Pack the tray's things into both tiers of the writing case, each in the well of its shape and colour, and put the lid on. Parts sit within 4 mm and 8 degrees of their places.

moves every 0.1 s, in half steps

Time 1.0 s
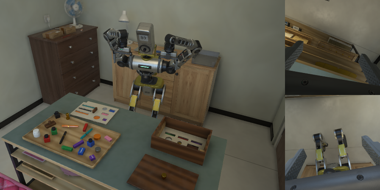C531 R472669634500600500404500526110e443635696 L555672625500600500597500474110e610642664

hold
R500496500 L500496500
R500486500e500486500 L500486500e500486500
R500472500e500470500 L500472500e500470500
R500460500e500460500 L500460500e500460500
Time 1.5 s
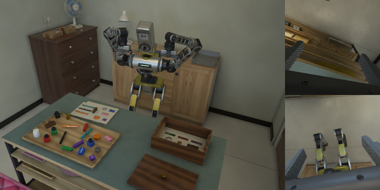C531 R472664634500600500404500526110e443632696 L555668625500600500597500474110e610639664

R500450500e502458498 L500450500e496456501
R500450500e502458498 L500450500e496456501
R500456500e502458500 L500456500e498458500
R500460500e500458500 L500460500e500460500
R500460500e500458500 L500460500e500458500
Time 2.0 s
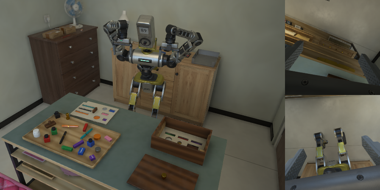C531 R472652634500600500404500526110e443620696 L555655625500600500596500474110e609628664

R500458500e500458500 L500458500e500458500
R500458500e500458500 L500458500e500458500
R500458500e500458500 L500458500e500458500
R500458500e500458500 L500460500e500458500
R500460500e500458500 L500460500e500458500
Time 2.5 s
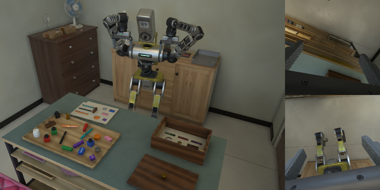C531 R472640634500600500404500526110e443609696 L555644625500600500597500474110e609616664

R500462500e498458500 L500460500e502460500
R500468500e496458501 L500466500e504462499
R500478500e496468502 L500480500e506470499
hold
hold
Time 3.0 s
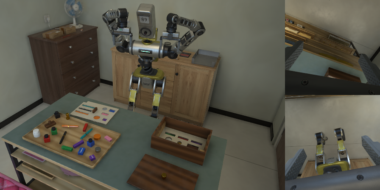C531 R472635634500600500404500526110e443600696 L555638625500600500596500474110e610608664

hold
hold
hold
L498498498
L493498495496502502500
L486498488491506507500
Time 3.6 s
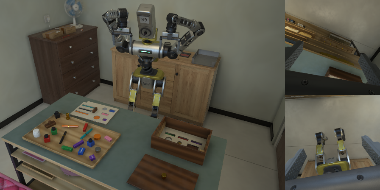C531 R472634633500600500404500526110e443600696 L554638624499600498596501473110e610608664

L479496480487510512500
L472492471482514516500
L465486464474518519500e506502503
L458480459469520522500e507500505
L450470454463524525500e507502505
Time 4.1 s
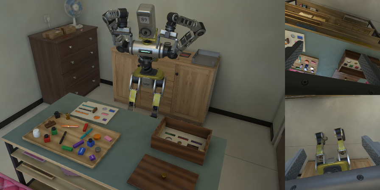C531 R472634634500600500404500526110e443600696 L546635616483597481591508459110e611609664

L445460449457528526500e506504503
L441446449451530526500e508504503
L439432451445534527500e510504503
L438416456439536528500e512506502
L441402463433536527500e512508502
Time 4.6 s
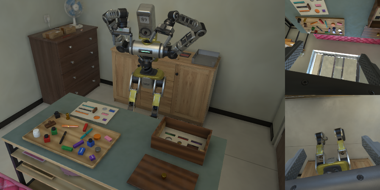C531 R472634634500600500404500526110e443600696 L530619603451572450573501431110e613610664

L444388473427534526500e512508502
L450376486425532526500e510506503
L457372495424528524500e508506503
L466374500424522524500e506504501
L472382506429518525500e502502502
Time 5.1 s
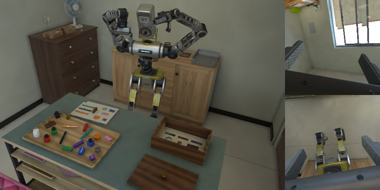C531 R472634634500600500404500526110e443600696 L517584599424511436555459427110e615611665

L477394509437514526500
L481406512443512524500
L482420518446514521500
L483434526450516519500
L484446534453518514500
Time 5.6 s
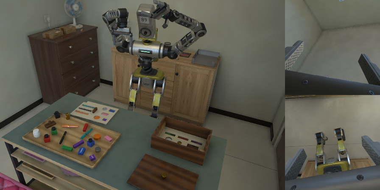C531 R472634633500600500404500526110e443600696 L512562605418467453556437447110e613610664

L485456542455518510500e492494499
L489468542461518509500e491490505
L490478546465518507500e492492503
L491486541468516504500e494496497
L490494536474516501500e494496497
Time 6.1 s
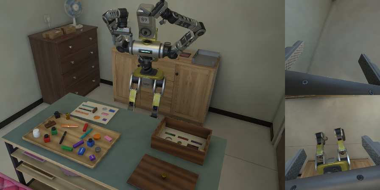C531 R472634633500600500404500526110e443600696 L509555616415451481553424462110e611609664

L492498533480514501500e494498499
L495500527484510500500e496500499
L498500516490506501500e498500498
L499500508494504501500
hold
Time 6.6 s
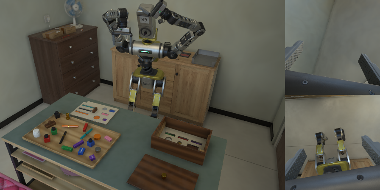C531 R472634633500600500404500526110e443600696 L507555621414449493550420467110e610608663

hold
L502498502
L518488518492500503500
L539476537485502506500
L560468557475504509500
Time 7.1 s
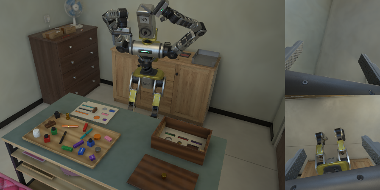C531 R472634633500600500404500526110e443600696 L511553625415447497552420471110e613609665

L571464569469504510500
L578466577467504510500
L579472583467506510500
L577480585467506510500
L577486585467506510500
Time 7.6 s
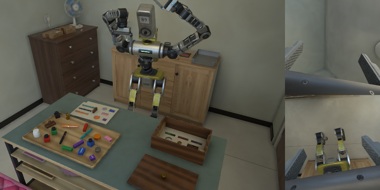C531 R472634633500600500404500526110e443600696 L534545648422441519559420495110e625616672

L578492587467506510500
L578498587467508510500
L576506587467508510500
L574512587467508508500
L574518587467508508500
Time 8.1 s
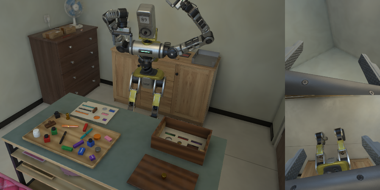C531 R472634633500600500404500526110e443600696 L554546672429444542566427515110e635627677

L574524587465508509500
L573532585465510509500
L571540584465510509500
L571546582465510509500
L568550578465510507500
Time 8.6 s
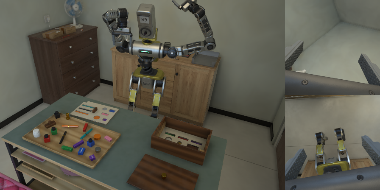C531 R472634634500600500404500526110e443600696 L573556695437456564574440531110e642640678

L566556574465510507500
L563560570465510507500
L561564565465510507500
L558568561465512507500
L558572557464512505500
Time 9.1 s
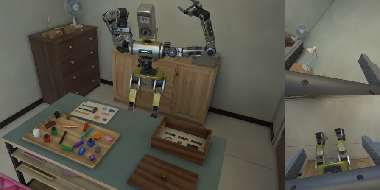C531 R472634634500600500404500526110e443600696 L590573713446476581580457541110e645652676

L555576551464510505500
L554578545464510505500
L551580540464512505500
L549582536464512505500
L546584532466510504500
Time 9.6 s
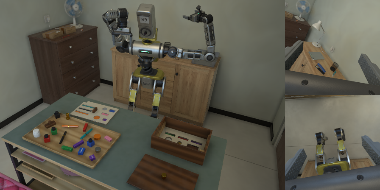C531 R472634634500600500404500526110e443600696 L604595724455503589586474544110e645663673

L545584524466510504500
L545584518464512505500
L542584515464512505500
L542584511464512503500
L541584503464510503500
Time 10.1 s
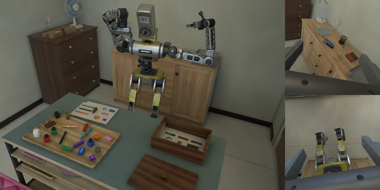C531 R472634634500600500404500526110e443600696 L614615729463527589591490541110e643671669

L538582499464510505500e495524495
L537582493464512505500
L539582489464512503500
L538582485464512503500
L538578479466512502500
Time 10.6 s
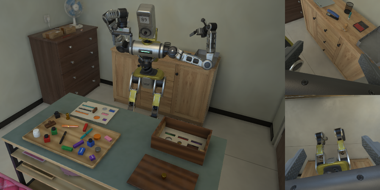C531 R472634633500600500404500526110e443600696 L626640726471556577595507531110e641678666

L539578475466514502500e485520476
L541576471466514502500e479514464
L542576464466514502500e471504449
L543574458466514500500e464494438
L544574454466516498500e457484431
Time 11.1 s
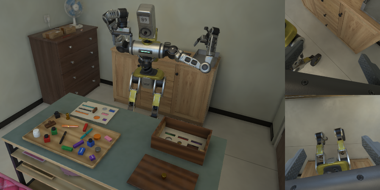C531 R472634633500600500404500526110e443600696 L637661717479578559598516515110e634681654

L546574448466516498500e453478433
L549574441466516498500e452474438
L550572437467516496500e450462442
L551570429467514494500e444452441
L551568423467514494500e443440447
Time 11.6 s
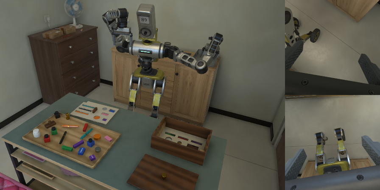C531 R472634633500600500404500527110e443600696 L651680700488593535599514496110e621672637

L550568419467514492500e446434459
L550564415466512490500e452426470
L547560411466508490500e457426479
L543554412468506490500e470452488
L533542425475504491500e483478494
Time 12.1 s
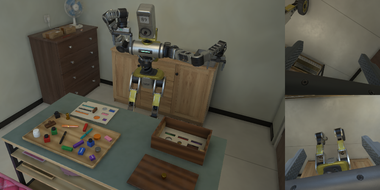C531 R472634634500600500404500526110e443600696 L663696677498600506599503485110e609655629

L523528445483504494500
L512514470492502497500
hold
hold
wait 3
L500500502
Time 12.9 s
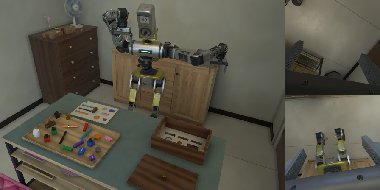C531 R472634633500600500404500526110e443600696 L666699671500600501599500484110e608654629

hold
hold
hold
B503500497
B512500489
B525500477
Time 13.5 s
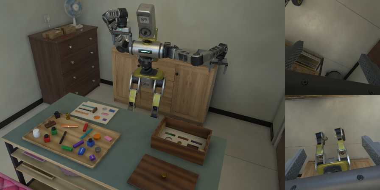C531 R472634633500600500404500527110e442600695 L665699670500600500599500483110e606654626

B537499466
L497500494 B548498456
B556497448
B561497443
L498500498 B564497441
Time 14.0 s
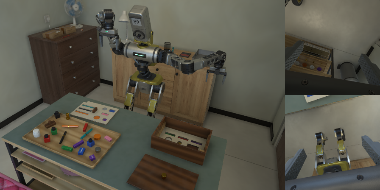C531 R448634618500600500410500544110e430600685 L644699620500600501594500466110e580654589

R498500502 B563496441
B560496444
B554497450
B545498458
B534499467
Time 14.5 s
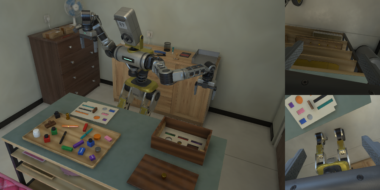C531 R417635606500600500420500560110e413600675 L611699569500600501586500448110e541654551

L502500504 B522500478
R504498501 B510500490
L504500503 B501500495
B499500491
B499500483
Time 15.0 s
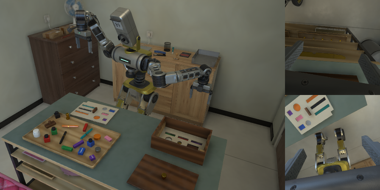C531 R411634606500600500424500565110e410600675 L603699560500600501583500444110e532654545

B500500474
B501500466
B501500459
R498500500 L498500498 B501500453
B500500447
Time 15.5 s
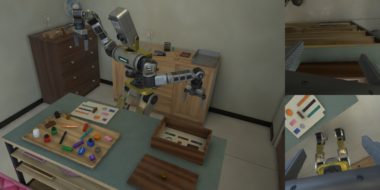C531 R404634617500600500433500574110e412600686 L587699546500600501575500433110e516654541

B500500440
L500500500 B500500435
B500500430
B500500426
R500500502 B500500423
